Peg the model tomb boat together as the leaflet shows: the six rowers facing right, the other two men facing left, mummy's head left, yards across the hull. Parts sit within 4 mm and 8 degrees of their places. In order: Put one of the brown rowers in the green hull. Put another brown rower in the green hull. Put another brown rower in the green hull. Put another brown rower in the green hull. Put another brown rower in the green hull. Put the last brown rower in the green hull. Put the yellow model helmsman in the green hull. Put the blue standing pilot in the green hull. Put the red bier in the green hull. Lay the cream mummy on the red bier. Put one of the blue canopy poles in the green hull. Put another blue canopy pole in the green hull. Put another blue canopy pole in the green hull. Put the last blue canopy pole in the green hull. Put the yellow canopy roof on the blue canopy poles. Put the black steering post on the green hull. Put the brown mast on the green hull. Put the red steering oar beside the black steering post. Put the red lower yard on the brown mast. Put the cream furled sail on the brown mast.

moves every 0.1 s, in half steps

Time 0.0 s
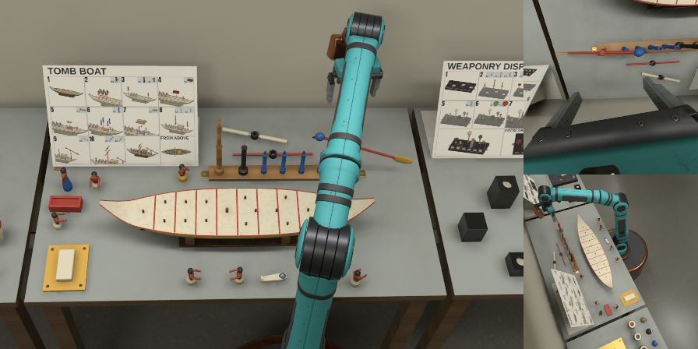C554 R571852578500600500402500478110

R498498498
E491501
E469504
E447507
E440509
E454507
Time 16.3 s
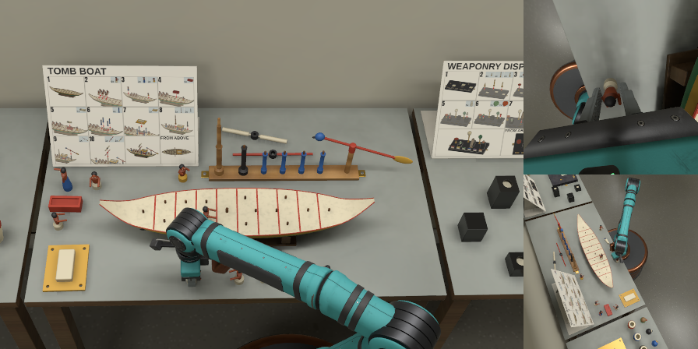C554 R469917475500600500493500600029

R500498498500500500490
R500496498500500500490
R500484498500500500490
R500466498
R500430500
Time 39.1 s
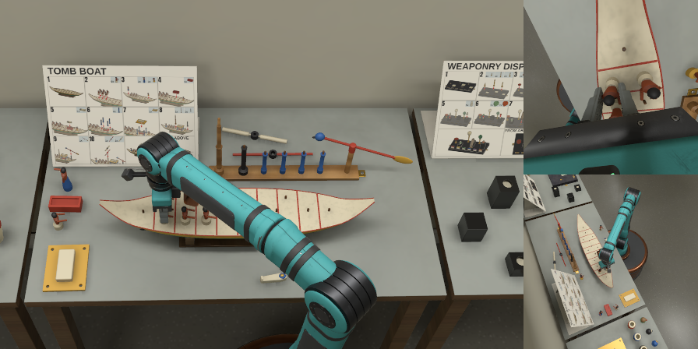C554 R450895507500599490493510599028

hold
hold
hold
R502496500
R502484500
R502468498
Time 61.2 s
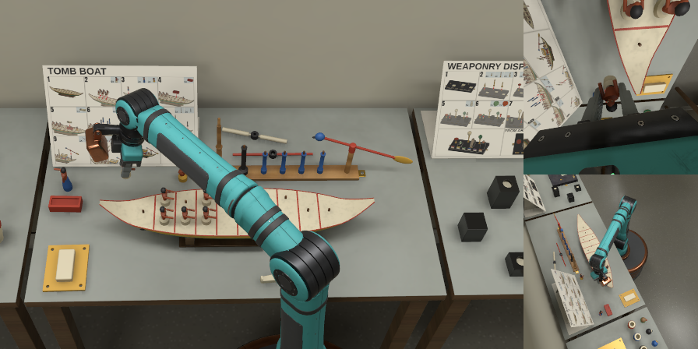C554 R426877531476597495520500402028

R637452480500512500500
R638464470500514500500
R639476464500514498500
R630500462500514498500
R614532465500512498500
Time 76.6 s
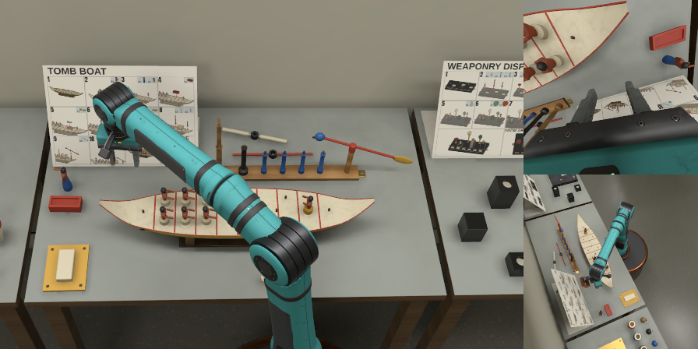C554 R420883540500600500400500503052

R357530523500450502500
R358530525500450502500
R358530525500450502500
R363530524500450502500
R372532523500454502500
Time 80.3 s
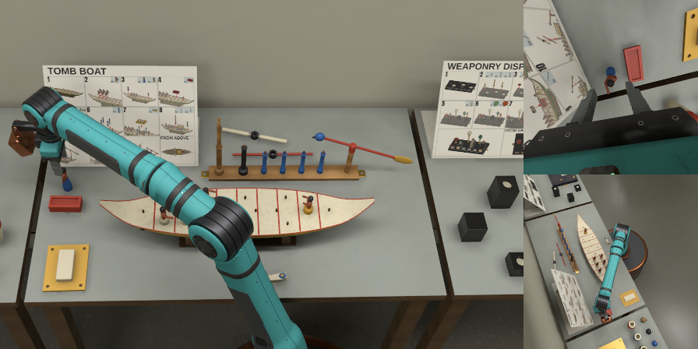C554 R377896547500600500499500400052

hold
hold
hold
R500512500
R500530500
R500558500
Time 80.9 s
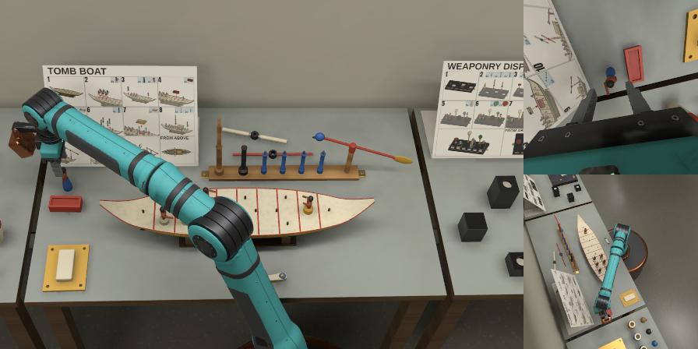C554 R377898547500600500499500400052

R502574500
R502574498
R502560498
R502536498
R502518498
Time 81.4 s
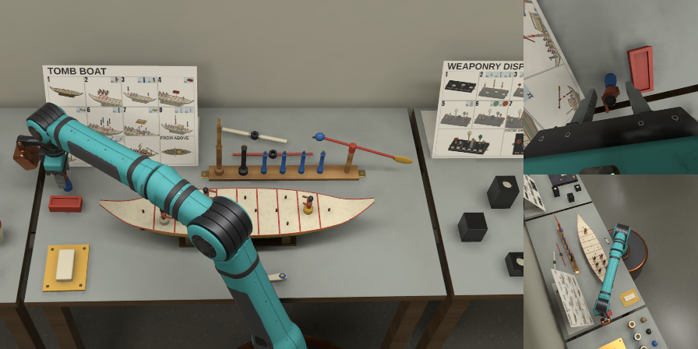C554 R377911547500600500499500400052

hold
hold
hold
R502496498500500500460
R504496498500500500460
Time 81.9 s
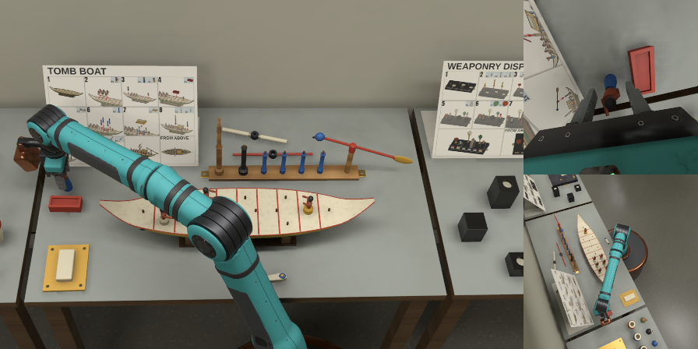C554 R376912547500600500499500400049

R502496498500500500460
R502496500500500500471
hold
hold
R504492498
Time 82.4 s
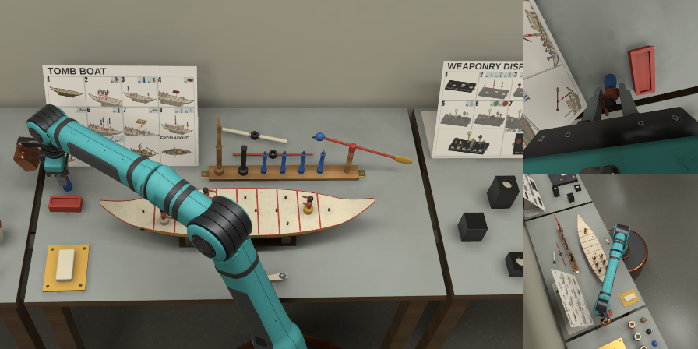C554 R376912547500600500499500400028

R504486498
R506474496
R510464494
R524452486
R544438476500498500500
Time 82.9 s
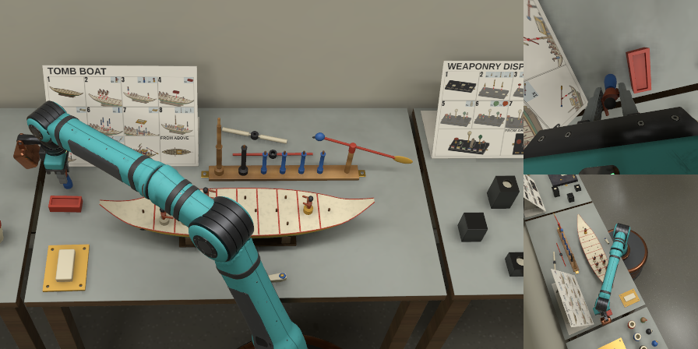C554 R378908546500600500499500400028

R556432468
R558432466
R550448472
R538462478
R534466480
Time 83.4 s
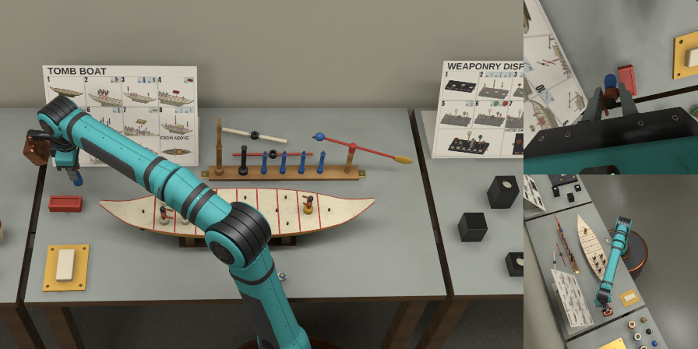C554 R388896541500600500500500400028

R542460476500498500500
R562448466
R582434454
R598430445500498500500
R607432439
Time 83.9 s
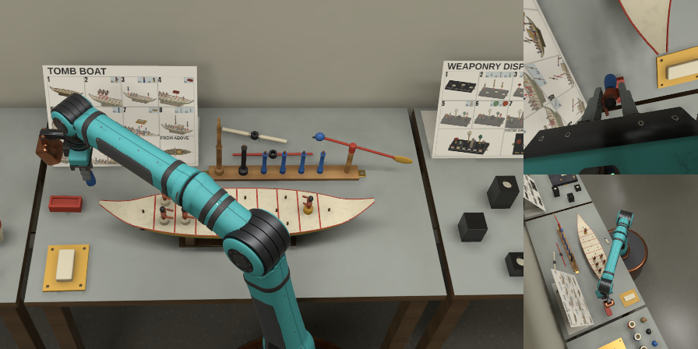C554 R400886534500600500501500400028

R605444439
R597458446500498500500
R579472455
R561482467
R549490473
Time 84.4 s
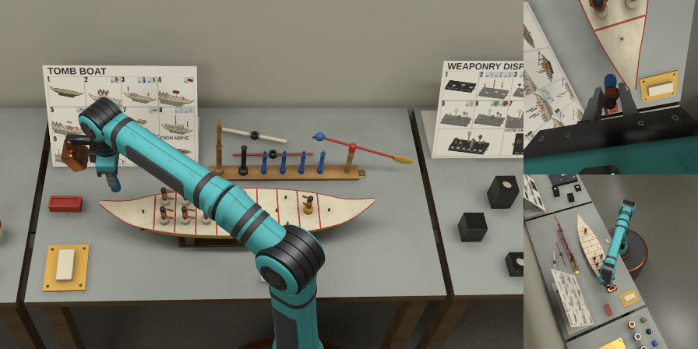C554 R418878524499600500502500400028

R545494473
R555498467500498500500
R571504458
R577516456500498500500
R565528464
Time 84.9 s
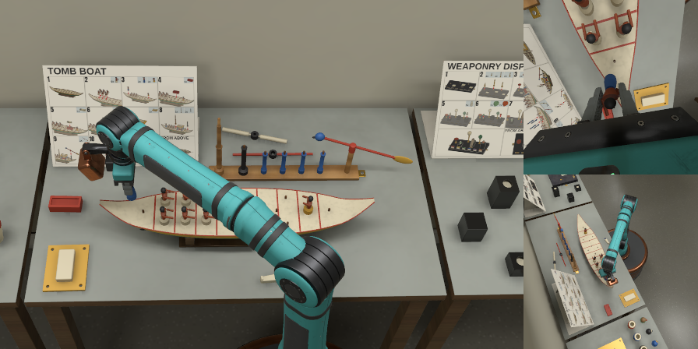C554 R430879517500600500503500400028

R543534475
R522532487
R510522494
R504512498
hold
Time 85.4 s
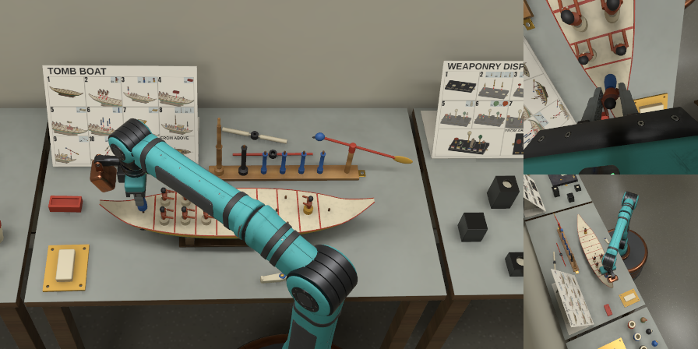C554 R435885514500600500504500400028

R502500498
hold
hold
R504504498500498500500
R504512498
R504518498
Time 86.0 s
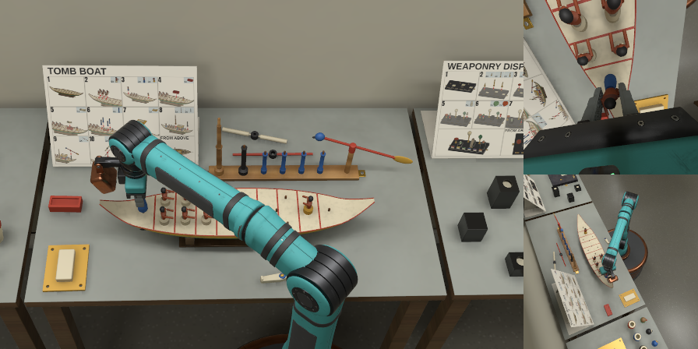C554 R435887514500600500504500400028

R502520498500498500500
R502520498
R502518498
R502512498
R502508498500500500516
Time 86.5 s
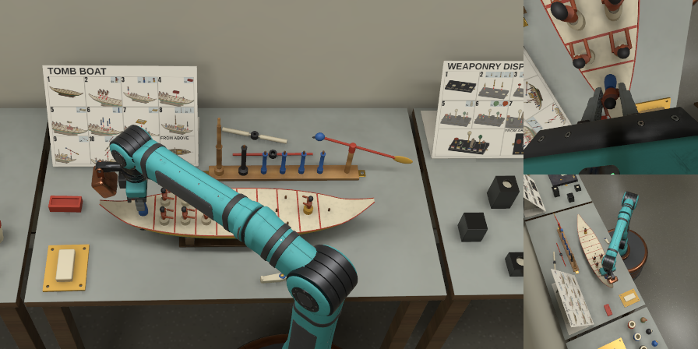C554 R435891514500600500505500400028

hold
hold
hold
R502494498
R502482498
R502466498
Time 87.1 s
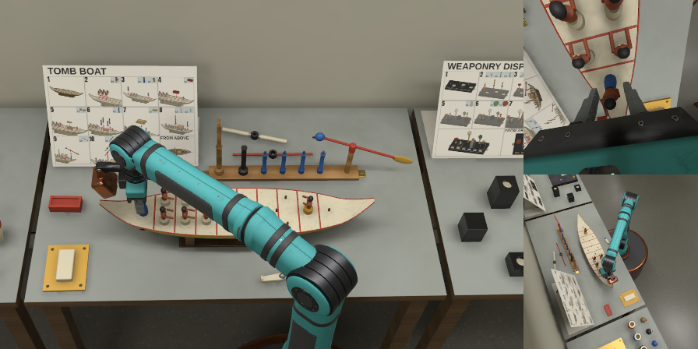C554 R435891514500600500505500400044

R502444498
R502428498
R502430498
R500444500
R486460505
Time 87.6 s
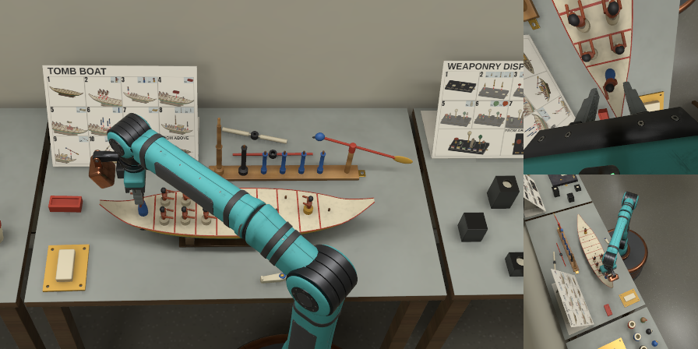C554 R435879514500600500505500400044

R465470510500500500518
R443482517
R431492521
R435500519500502500500
R447504513
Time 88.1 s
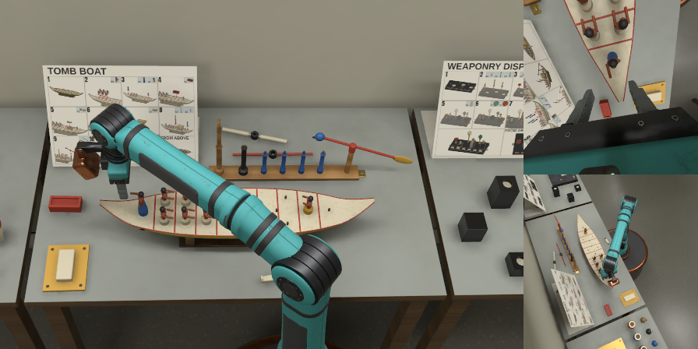C554 R424876517500600500505500400062

R453504514
R447510516
R425522523
R405542528
R391558532
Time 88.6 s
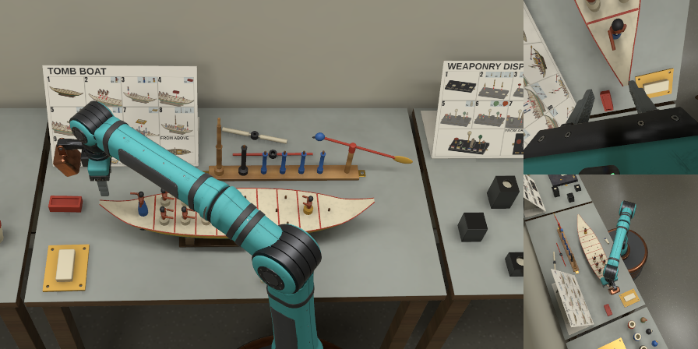C554 R411879521500600500504500400062

R389574533500502500500
R393584532
R399592530
R407592527
R417590525500502502500
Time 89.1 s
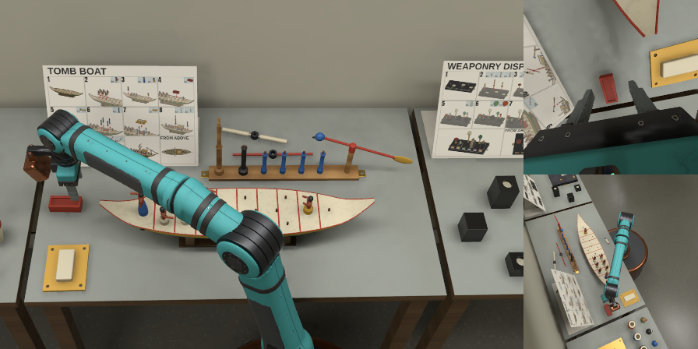C554 R389897528501600499503499400062

R433578520
R452562513
R472544507
R488530502
R496516500
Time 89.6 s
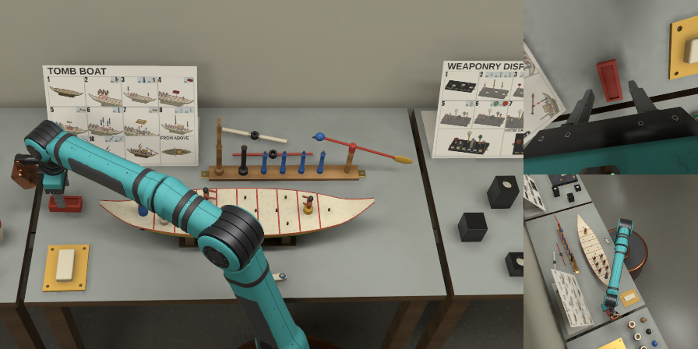C554 R379910531500600499502499400062

R500508498
hold
hold
hold
hold
R502514500502502500500
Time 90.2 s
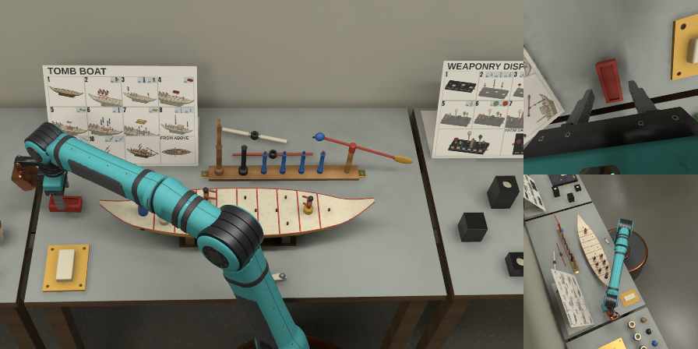C554 R378911531500600499502499400062

R504528500
R504542498502502498500
R504542498
R502532498
R502518500
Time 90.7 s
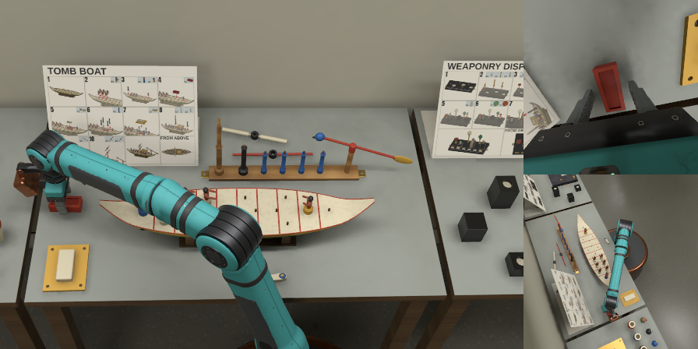C554 R379919531501600500501500400062

R502506500
hold
R502498498500500500460
R502496498500500500460
R502496498500500500460
